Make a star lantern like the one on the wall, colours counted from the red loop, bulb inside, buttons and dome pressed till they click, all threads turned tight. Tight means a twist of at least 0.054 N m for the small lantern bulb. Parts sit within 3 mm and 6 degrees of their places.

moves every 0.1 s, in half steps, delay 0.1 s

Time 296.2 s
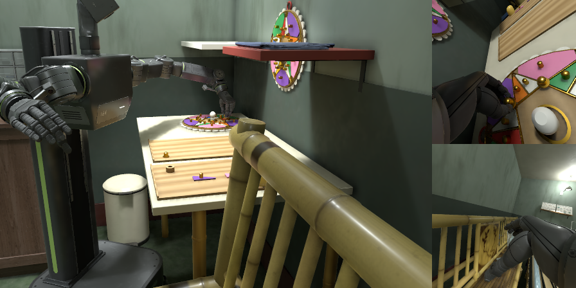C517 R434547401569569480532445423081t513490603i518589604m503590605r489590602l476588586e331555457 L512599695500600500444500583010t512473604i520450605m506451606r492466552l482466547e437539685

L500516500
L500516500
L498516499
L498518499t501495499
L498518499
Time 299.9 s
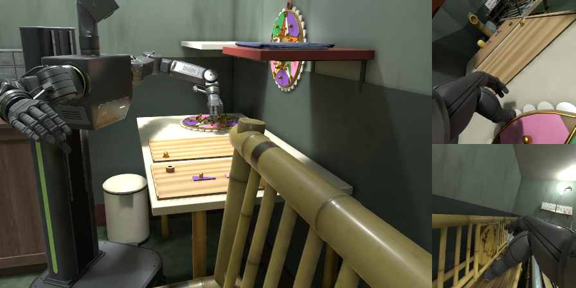C517 R434547401569569480532445422081t513490603i518589604m503590605r489590602l476588586e331555457 L494596655501600501483499599035t513484605i520437606m505437606r492466556l482467550e423535688

L423500327497554501500
L421500326497552501500
L420500328497552501500
L420500328497552501500
L420500328497554501500
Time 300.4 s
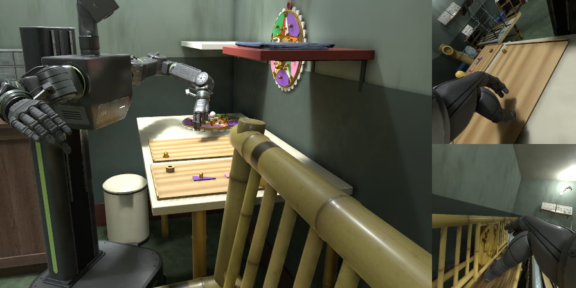C517 R434547400569569480532445422081t513490603i518589604m503590605r489590602l476588586e331555457 L480596621501600501519499598035t513484605i520437606m505437606r492466556l482467550e429536687

L420500328497554501500
L420500328497554501500
L420500330497552501500e661542404
L423498333497552501500
L427500341497548501500
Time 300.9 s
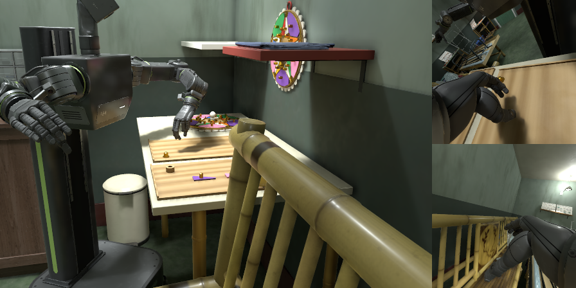C517 R434547400569569480532445422081t513490603i518589604m503590605r489590602l476588586e331555457 L463597584500600501555499583035t513484605i520437606m505437606r492466556l482467550e461545673

L437506366498540499500
L449514397498532499500
L467518437
L482516468
L491512488497504501500
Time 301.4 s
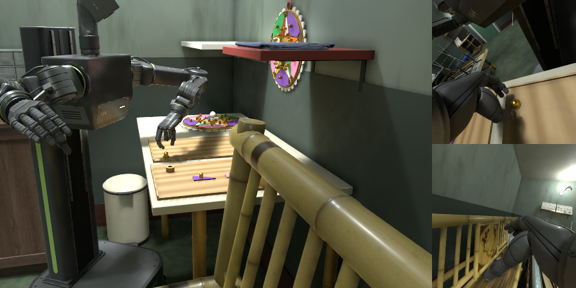C517 R434547400569569480532446422081t513490603i518589604m503590605r489590602l476588586e331555457 L455599564500600501571499570035t513484605i520437606m505437606r492466556l482467550e478551652

hold
L498504499
hold
hold
hold
hold
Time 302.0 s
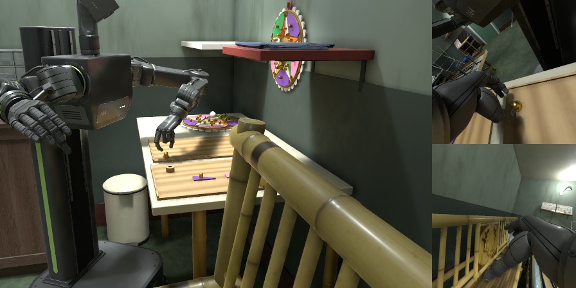C517 R434547400569569480532446422081t513490603i518589604m503590605r489590602l476588586e331555457 L454600564500600500572500570035t513484605i520437606m505437606r492466556l482467550e478552652

hold
hold
L499500504
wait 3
L499508504t500496500i500504500m500504500
L500516506t500494500i500506500m500506500
L500526506t500494500i500506500m500506500e498504499
L498530506t500494500i500507500m500506500
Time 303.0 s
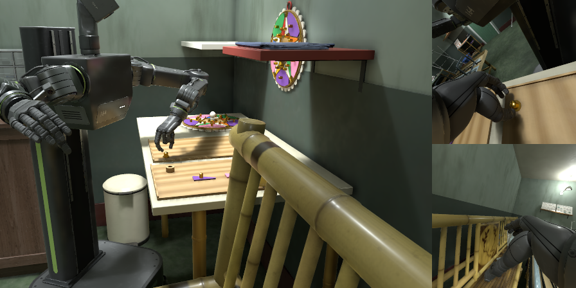C517 R434547400569569480532446422081t513490603i518589604m503590605r489590602l476588586e331555457 L454601564500600500572500570029t513481605i520440606m505440606r492466556l482467550e478552652

L499528504t500495500i500507500m500506500
L499522502t500495500i500507500m500506500
Lt500494499i500507499m500506499
Lt500494499i500507499m500506499
Lt500499499i500502499m500502499
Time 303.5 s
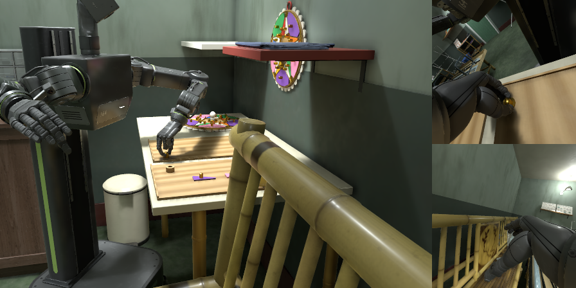C517 R434547400569569480532446422081t513490603i518589604m503590605r489590602l476588586e331555457 L454606564500600500572500570011t513474605i520450606m505449606r492466556l482467550e478553652

Lt500496499i499502499r500500499
Lt500495499r500500498l501500498
L499498502r500500497
L499488504
L499476508500498500500
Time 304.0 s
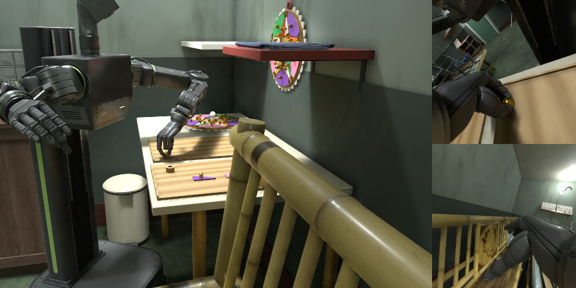C517 R434547400569569480532446422081t513490603i518589604m503590605r489590602l476588586e331555457 L454606564500600500572500570010t513473605i520451605m505450605r492466553l482467548e478554652

L503452527500490500500
L511434555500480500500
L519432596500468500500
L527442635500454500500
L532462662500446500500
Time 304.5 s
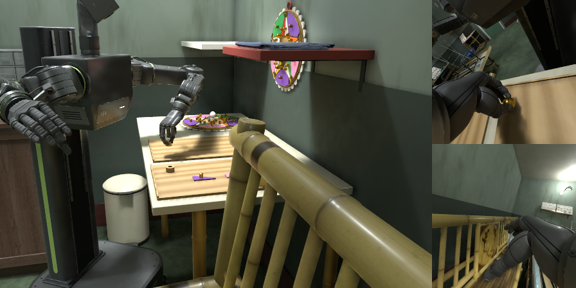C517 R434547400569569480532446422081t513490603i518589604m503590605r489590602l476588586e331555457 L457596574500600500563500578010t512473605i520451605m505450605r492466553l482467548e472548661

L534480675502440501500
L534492680502438501500
L536498682502436501500e280450571
L537498685503436499500
L537500685502436501500
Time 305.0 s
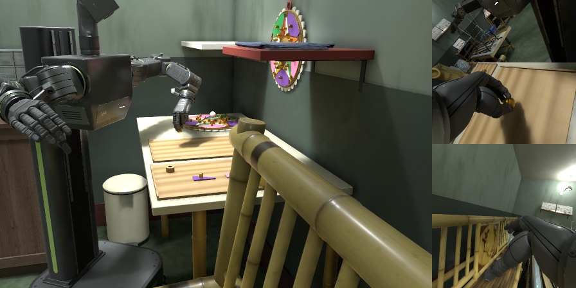C517 R434547400569569480532445422081t513490603i518589604m503590605r489590602l476588586e331555457 L464593608500600499527501596010t512473605i520451605m505450605r492466553l482467548e433537687

L534500686502436501500
L536500687502436501500e377484493
L536500687503436499500
L536500687503436499500
L536500687502436501500
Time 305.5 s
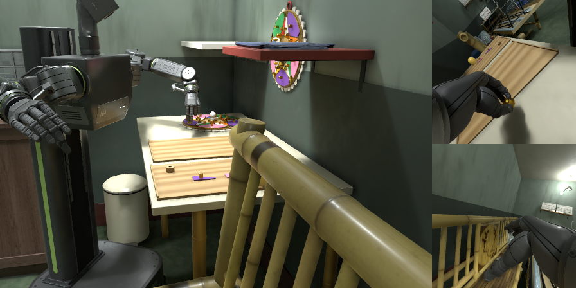C517 R434547401569569480532445423081t513490603i518589604m503590605r489590602l476588586e331555457 L472592643500600499483501599010t512473605i520451605m505450605r492466553l482467548e403532688

L538500687502436501500
L538500687502436501500
L539500685502436501500
L537500685503436499500t502495498r500499499l500499499
L538502683503436499500
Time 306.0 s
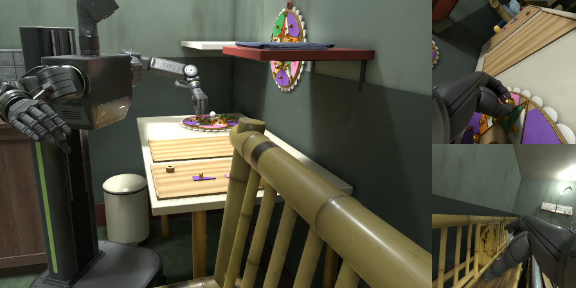C517 R434547401569569480532445423081t513490603i518589604m503590605r489590602l476588586e331555457 L479592680500600498444501583010t512473605i520451605m505450605r492466553l482467548e398533687

L536502676504438499500
L532502662504442501500
L525502628504454501500t500496499
L518506589504468499500
L510518550503482499500
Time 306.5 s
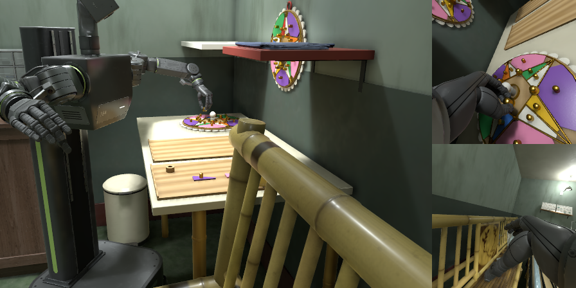C517 R434547401569569480532445423081t513490603i518589604m503590605r489590602l476588586e331555457 L486593712500600499416500554010t513473604i520450606m505450605r492465552l482466547e407535689

L504530525
L503530510
L501526503
L500516500
L500510500
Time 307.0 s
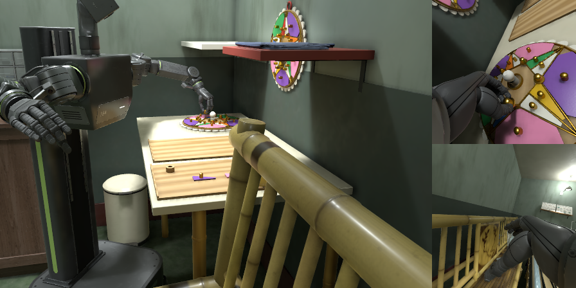C517 R434547401569569480532445423081t513490603i518589604m503590605r489590602l476588586e331555457 L487598715500600499414500551010t513473604i520450606m505450605r492465552l482466547e409537689

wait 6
L501500498
hold
hold
L499502497
L497506497
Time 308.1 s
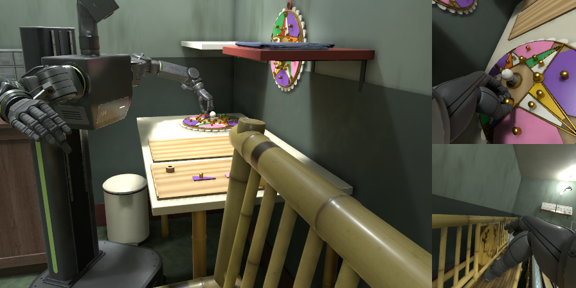C517 R434547401569569480532445423081t513490603i518589604m503590605r489590602l476588586e331555457 L487599715500600500414500551010t513473604i520450606m505450605r492465552l482466547e409537689

L497512497t499496499i500503499
L496516499
L498516499
L500518500
L500516500
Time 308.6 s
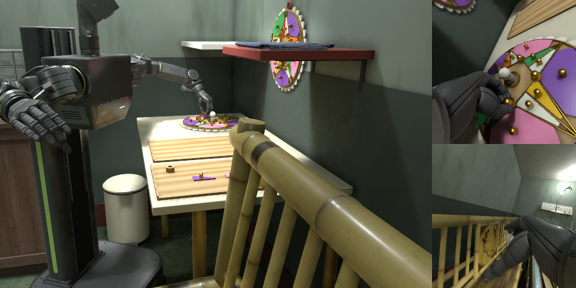C517 R434547401569569480532445423081t513490603i518589604m503590605r489590602l476588586e331555457 L486601715500600500414500551010t512473604i521451605m505449605r492465552l482466547e410538689

L500516500
L498516499
L500516500
L500514500
hold
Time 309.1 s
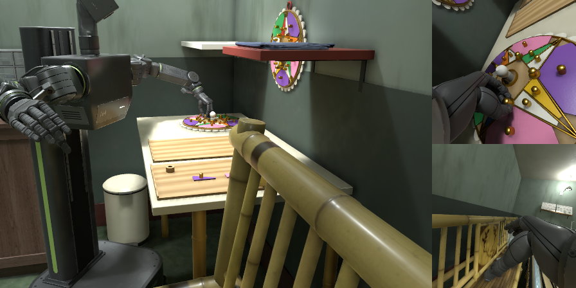C517 R434547400569569480532445422081t513490603i518589604m503590605r489590602l476588586e331555457 L486604715500600500414500551010t512473604i520451605m505450605r492465552l482466547e410539689

L500504500t501496499
L500496500
L499492502
L500488500
L500488500
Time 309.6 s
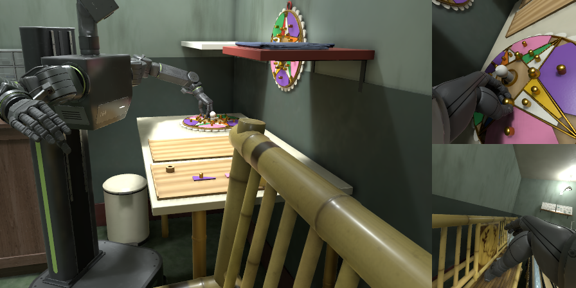C517 R434547401569569480532445423081t513490603i518589604m503590605r489590602l476588586e331555457 L486604715500600500414500551010t513473604i521451605m505450605r492465552l482466547e410539689

hold
hold
L500496500
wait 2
L500496500t501498500i499501500m500501500
Lt500501500i500501500m500499500
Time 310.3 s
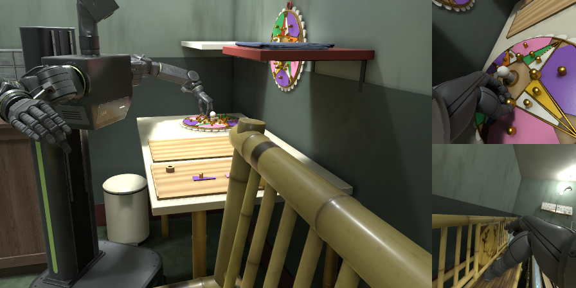C517 R434547401569569480532445423081t513490603i518589604m503590605r489590602l476588586e331555457 L486602715500600500414500551010t513473604i520451605m505450605r492465552l482466547e410538689

Li500499500
Lt500502500i500498500m500498500
L498498499t500502500i500497500m500497500
L499496497t500503500i500497500m500497500
L499486497t500508500i500490500m500491500r500500501l500500501
L501474498t500513500i500485500m500487500r500500502l500501502
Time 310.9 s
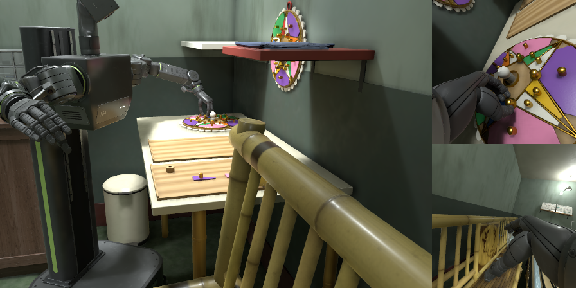C517 R434547401569569480532445423081t513490603i518589604m503590605r489590602l476588586e331555457 L486601715500600500414500551020t513478604i521446606m505445605r492465552l482466547e409538689

L503450492t500517500i500482500m500483500r500501502
L505430479t500518500i500482500m500482500r500500502l500501502
L511422445t500519500i499483500m500482500r500500501
L519428409t500517499i499486500m500482500r500500501
L528450372t500511498i499491499
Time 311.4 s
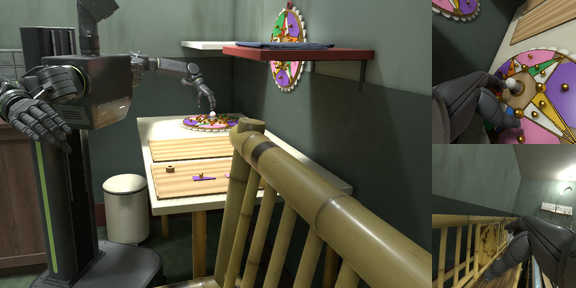C517 R434547401569569480532445423081t513490603i518589604m503590605r489590602l476588586e331555457 L487591710500600500414500551070t513503605i520420606m505420606r492466555l482467549e407535688

L535470347i500493499
L537488333
L538496325
L539498323
L540500321
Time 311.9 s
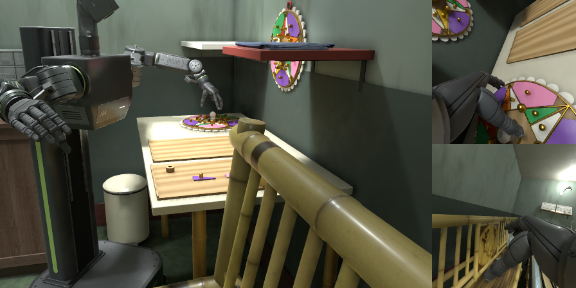C517 R434547401569569480532445423081t513490603i518589604m503590605r489590602l476588586e331555457 L494586680500600501414499551081t513510603i520412605m505411605r492466555l482467550e403528687

L540500321
L538500320
L538500320e591512500
L537500322e604534498
L539500323e619554493
